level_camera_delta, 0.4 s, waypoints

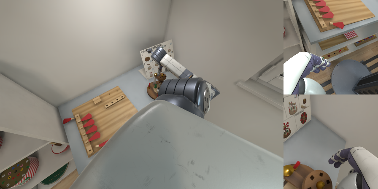R 171 515 580, -1 100 1, 80 0 60, 83, tips 15 -2 124, 24 95 125, 7 96 125, -10 41 65, -22 39 59. L -262 515 -301, 68 74 1, 41 -37 -83, 96, tips 15 12 123, 21 -106 124, 4 -106 125, -13 -107 122, -28 -104 102. Base. Head -58 55. Camera 1521, 0 82 57, 100 0 0

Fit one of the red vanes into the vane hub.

R500473500500500500501t500500500i500501500m500500500r500499501l500500501 L500500500 B500500500 E500500
